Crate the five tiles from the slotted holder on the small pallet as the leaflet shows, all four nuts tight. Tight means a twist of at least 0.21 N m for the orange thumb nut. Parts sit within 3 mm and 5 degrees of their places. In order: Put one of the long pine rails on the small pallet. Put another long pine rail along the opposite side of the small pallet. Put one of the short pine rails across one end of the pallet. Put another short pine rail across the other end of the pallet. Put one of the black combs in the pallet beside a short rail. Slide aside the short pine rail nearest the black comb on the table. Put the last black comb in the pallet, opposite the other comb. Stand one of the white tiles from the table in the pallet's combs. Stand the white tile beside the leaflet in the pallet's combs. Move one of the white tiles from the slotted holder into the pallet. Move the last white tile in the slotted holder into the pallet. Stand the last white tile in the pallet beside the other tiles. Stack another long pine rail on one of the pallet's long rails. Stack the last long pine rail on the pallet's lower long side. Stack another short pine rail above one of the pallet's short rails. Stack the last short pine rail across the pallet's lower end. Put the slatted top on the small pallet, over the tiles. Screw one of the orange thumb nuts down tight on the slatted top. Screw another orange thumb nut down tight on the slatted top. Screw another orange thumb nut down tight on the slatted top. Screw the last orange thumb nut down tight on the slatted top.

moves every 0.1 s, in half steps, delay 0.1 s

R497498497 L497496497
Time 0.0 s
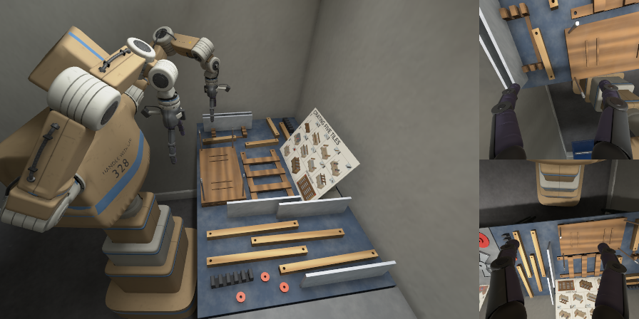C542 R452614397500600500501500600126t500426646i500574647e429547347 L472641500500600500499500400126t500575646i500426647e422566518

E490499
E466495
E431490
E399485
E377482
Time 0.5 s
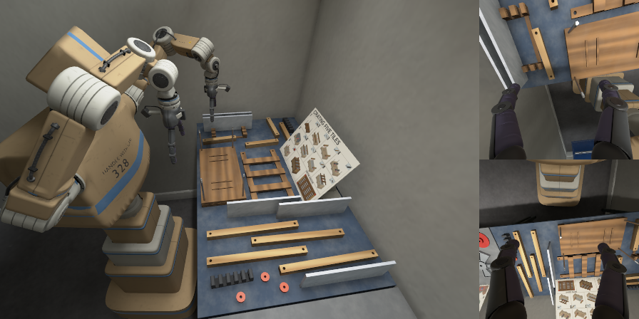C542 R452614397500600500501500600126t500426646i500574647e429547347 L472641500500600500499500400126t500575646i500426647e422566518

E372482
L498498498 E384483
E415488
hold
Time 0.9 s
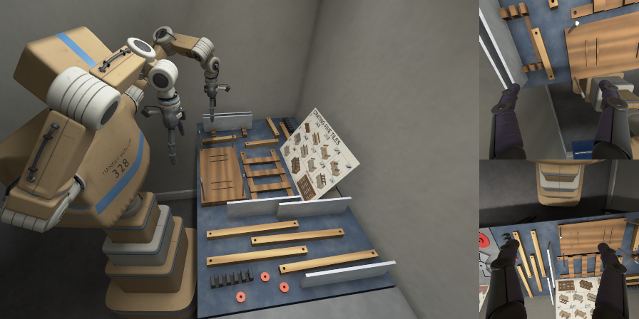C542 R452614397500600500501500600126t500426646i500574647e429547347 L472641500500600500499500400126t500575646i500426647e422566518

hold
hold
hold
hold
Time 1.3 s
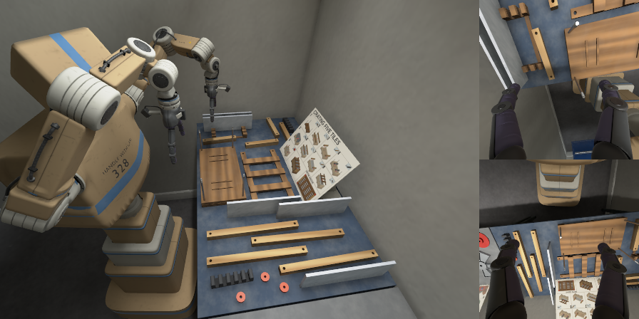C542 R452614397500600500501500600126t500426646i500574647e429547347 L472641500500600500499500400126t500575646i500426647e422566518

hold
hold
L503486457t500495500i500505500e511478475
L506478416t500489500i500511500e523464454
L508472391t500489500i500512500
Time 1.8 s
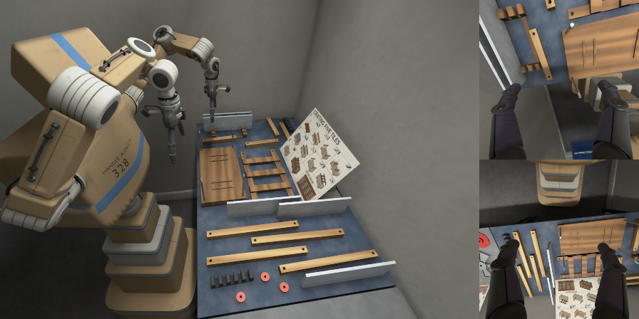C542 R452614397500600500501500600126t500426646i500574647e429547347 L473639492500600500499500400121t500569646i500432647e424562513

L508474391t500495501i500508502
L510474390t500501500i500503500e533470437
L509474393t500500499i500503499e527466429
L509474393t500499499i500501499e528472426
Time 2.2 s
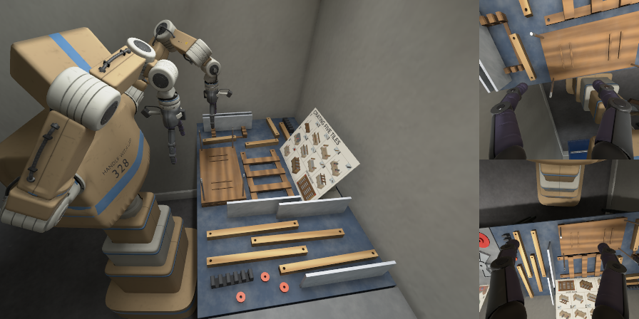C542 R452614397500600500501500600126t500426646i500574647e429547347 L475635470500600501499501400108t500564646i500440647e430555501

L509474393t500496499i500502499e530482425
L510474392t500496500i500501500
L508476402t500488502i500518501
L503484435t500498500i500501500
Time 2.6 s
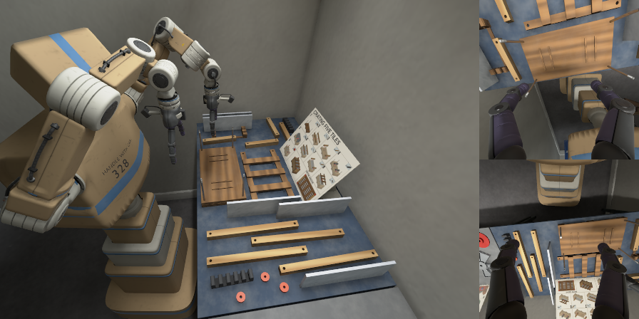C542 R452614397500600500501500600126t500426646i500574647e428548347 L477630449500600501499501400097t500558646i500445647e436552485

Lt500493501i500511501
Lt500504499i500492499
hold
hold
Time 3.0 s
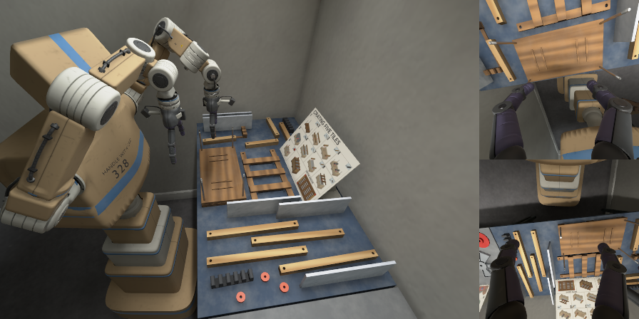C542 R452614397500600500501500600126t500426646i500574647e428548347 L478629446500600500499500400095t500557646i500446647e436551483

hold
L498496495
L496494495
hold
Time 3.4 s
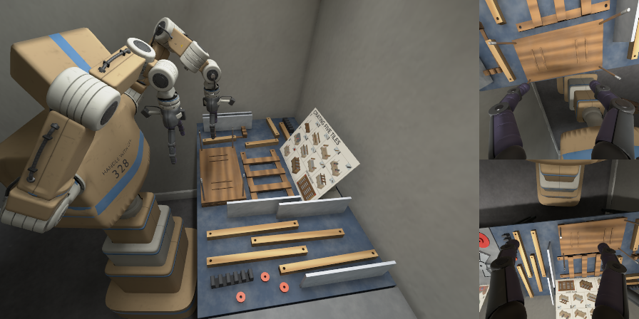C542 R452614397500600500501500600126t500426646i500574647e428548347 L478629446500600500499500400099t500559646i500443647e436551483

hold
hold
B500500501
B503504509
B507510523
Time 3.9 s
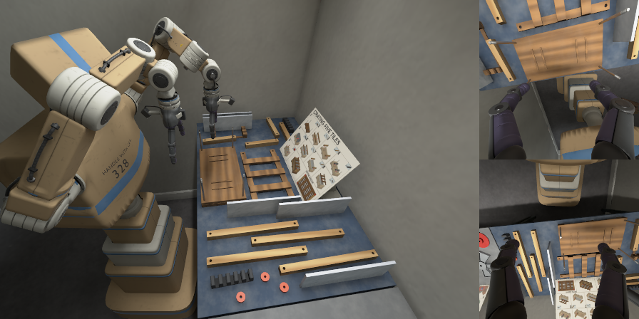C542 R452614397500600500500500600126t500426646i500574647e429548348 L477629447500600500500500400100t500559646i500443647e436551484

B512517540
B516524555
B519529566
B520532571
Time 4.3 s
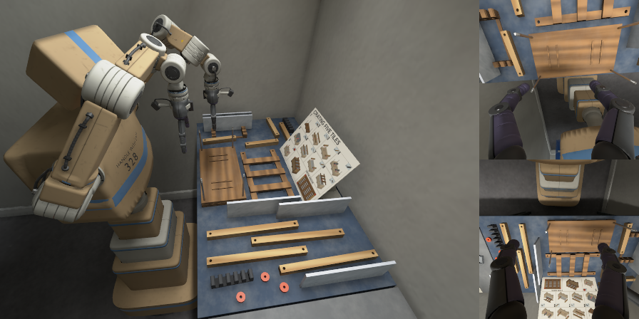C542 R458614417500600500486500599126t500426646i500574647e441548365 L475629469500600500514500401100t500559646i500443647e429551499

B521533573
B520530568
B518527561
B514521548
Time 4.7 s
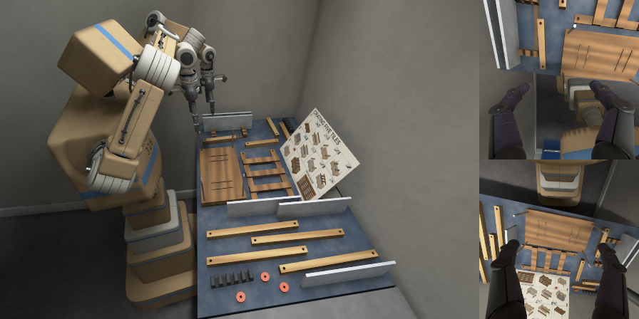C542 R459614444500600499467500594126t500426646i500574647e454547389 L467629499500600500533500406100t500559646i500442647e415551520

B509514532
hold
hold
hold
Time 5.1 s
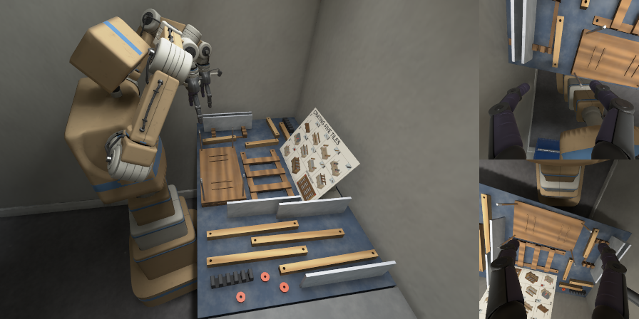C542 R459614452500600500462500592126t500426646i500574647e457547396 L463629507500600500538500408100t500559646i500442647e410551524

hold
hold
hold
hold
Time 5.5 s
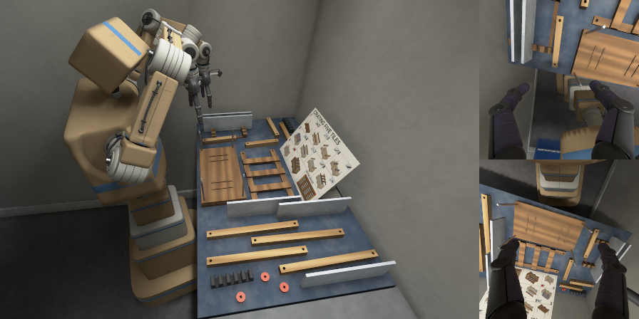C542 R459614452500600500462500592126t500426646i500574647e456548397 L463629507500600500538500408100t500559646i500442647e410551525

hold
R511510478500502500500t500505500i500494500e518498482
R527524457t500512500i500488500e533492459
R546540433498504498500t500511500i500489500e546492435
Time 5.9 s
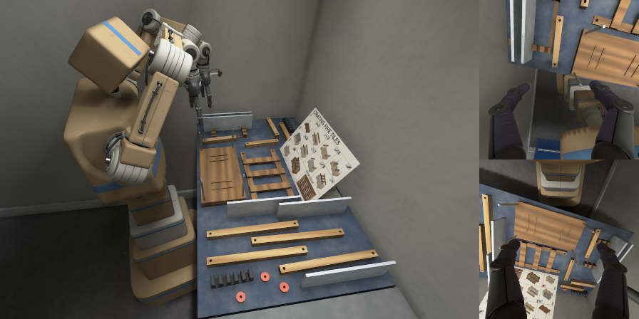C542 R461617448500600499463501593119t500431646i500567647e460547392 L463629507500600500538500408100t500559646i500442647e410551524

R556550417496506498500t500510499i500490499e546492425
R562556406496508498500t500507500i500489500e552502423
R562556405496508500500t500506500i500489500e554516427
R564558404496508500500t500505500i500488500e556526431
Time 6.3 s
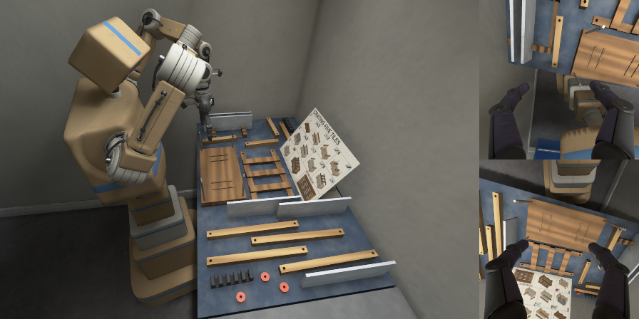C542 R474628430501600497467503594094t500443646i500554647e470547377 L463629506500600500538500408100t500559646i500442647e410551525

R564556408496508498500t500506500i500489500e549528437
R564556408496508496500t500507500i500489500e543528439
R562556409496508498500t500508500i500488500
R560556409494508498500t500508500i500488500
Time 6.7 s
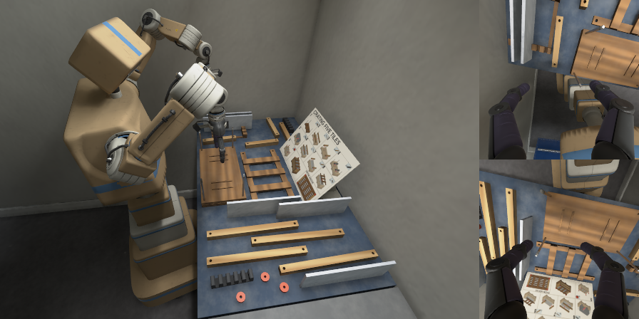C542 R487640412501600495473506596072t500451646i500540647e480553363 L463629506500600500538500408100t500559646i500442647e410551525

R562556409494508498500t500508500i500488500
R562554409496506496500t500508500i500488500
R562554411496506496500t500509500i500495500
R564556408494508496500t500512500i500495500
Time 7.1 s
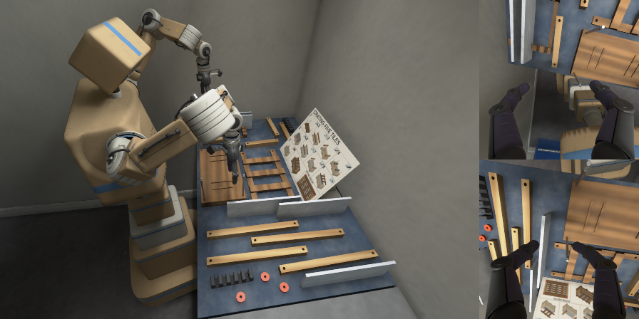C542 R500652393501600492477508597049t500461646i500527647e486562350 L463629506500600500538500408100t500559646i500442647e410551525

R566556408494510498500t500512500
R564556408496508498500t500502499i500495499
R564558410496508496500t500510497i500482494
R554564423496506496500t500504499i500494498
